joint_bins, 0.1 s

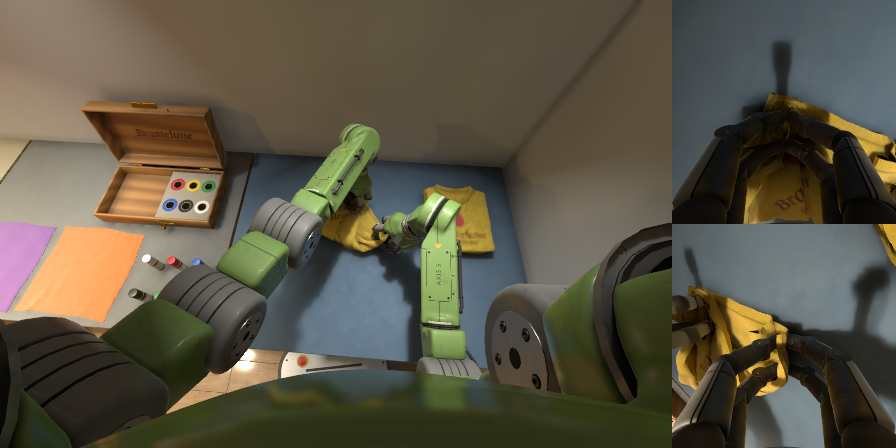R joints 8 -27 28 104 159 114 -83, 412 -177 40, 26 24 -94, -72 -60 -35, 1, tips 19 -9 146, 18 8 146, -18 8 146, -18 -10 146. L joints -33 39 18 26 30 -99 107, 557 -106 21, 0 0 -100, -72 -69 -1, 0, tips 19 9 145, 18 -6 143, -18 -6 144, -18 8 144. Torso joints 736. Base. Head -6 63. Camera 95 -7 783, 45 -4 -89, -10 -100 0

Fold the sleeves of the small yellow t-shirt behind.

130 126 128 129 128 130 127 0 128 128 128 128 128 128 128 128 128 128 128 128 128 128 128 128 128 128 128 1 128 128 128 128 128 128 128 128 128 128 128 128 128 128 128 128 128 128
